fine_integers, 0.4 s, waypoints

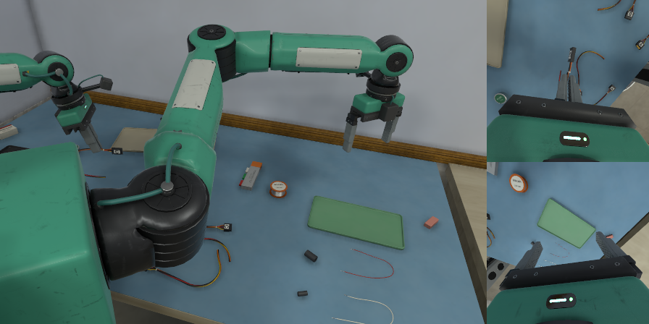R 247 -780 222, 0 0 -100, 0 -100 0, 110. L 553 -183 164, -9 -24 -97, -95 32 1, 4. Camera -286 -185 657, 74 -37 -57, -42 -91 4
24735,-77992,22232,-31401,-7,36,11000,55281,-18333,16394,17126,-23706,2095,369

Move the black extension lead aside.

24720,-77978,22244,-31406,-3,19,11000,63106,-21225,15733,12714,-25956,1684,0
